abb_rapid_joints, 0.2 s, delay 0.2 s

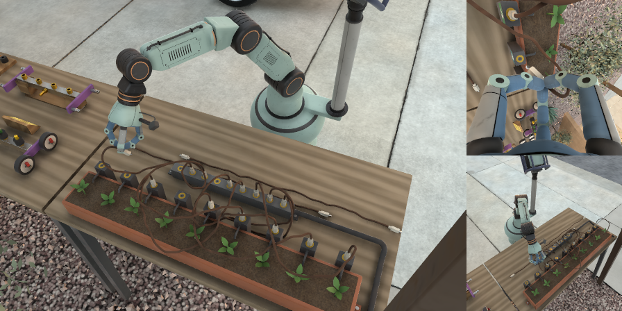R joints 30 21 58 15 63 -1, 600 -272 1089, 47 -10 -88, 75 -47 46, 2, tips 0 -8 130, 8 3 133, -9 2 133. Torso joints 123. Base. Camera 1097 352 1908, -57 -30 -77, -43 90 -3
MoveAbsJ [29.5,20.6,58.3,14.8,63.2,-1.3], vmax, fine, tool0;
g_MoveTo 1.7;
Set_thumb [0.0,-8.2,129.9];
Set_index [8.1,2.9,133.1];
Set_middle [-9.4,2.4,133.0];
Set_torso [122.9];
Set_base [0.0,0.0,0.0];

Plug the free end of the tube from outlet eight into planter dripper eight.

MoveAbsJ [31.2,26.2,60.1,16.1,59.9,3.1], vmax, fine, tool0;
g_MoveTo 0.0;
Set_thumb [0.0,-7.9,129.8];
Set_index [1.2,1.0,129.1];
Set_middle [-1.8,1.5,128.5];
